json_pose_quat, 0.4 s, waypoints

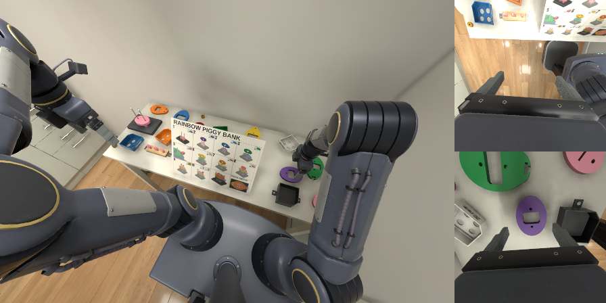R 463 -165 83, 0 -1 -100, -98 -21 0, 93. L 150 470 411, 0 0 -100, 0 -100 0, 110. Base. Camera 36 26 750, 49 20 -85, 37 -93 0
{"right": {"position": [0.463, -0.165, 0.083], "rotation": [0.002, 0.777, -0.629, 0.002], "gripper": 0.093}, "left": {"position": [0.150, 0.470, 0.411], "rotation": [0.001, 1.000, 0.000, -0.001], "gripper": 0.110}, "base": [0.000, 0.000, 0.000]}

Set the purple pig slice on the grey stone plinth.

{"right": {"position": [0.460, -0.168, 0.021], "rotation": [0.002, 0.775, -0.633, 0.002]}, "left": {"rotation": [0.000, 1.000, 0.000, 0.000]}}
